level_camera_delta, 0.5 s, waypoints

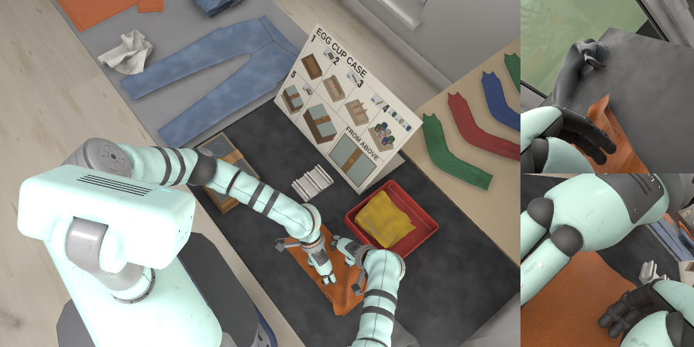R 219 1206 329, -2 100 2, -59 -3 81, 42, tips 13 12 104, 17 66 105, 3 67 105. L 154 1206 280, 2 100 -3, -62 4 78, 43, tips 13 -11 105, 18 -67 105, 3 -67 105. Base. Camera 1228, 0 90 43, 100 0 0

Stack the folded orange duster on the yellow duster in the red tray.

R500506500501500500501t500500500i500499500m500500500 L500505501500500500499t500500500i500501500m500500500 B500500500
